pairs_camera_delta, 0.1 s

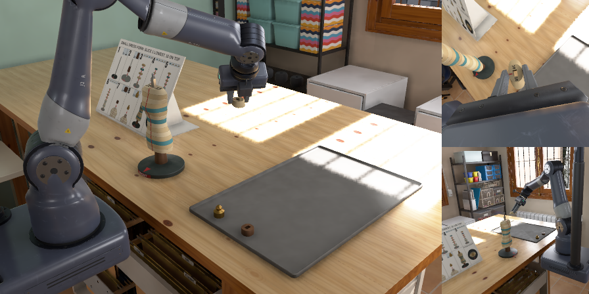R 45 -127 1196, -7 43 90, 99 -9 12, 32. Base. Camera 647, -3 -90 -43

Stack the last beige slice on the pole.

position x=-56 y=-33 z=+10 rotation rx=-0.4 ry=-10.4 rz=-4.9 grip=-4 | base forward=+0 left=+0 turn_left=+0.0
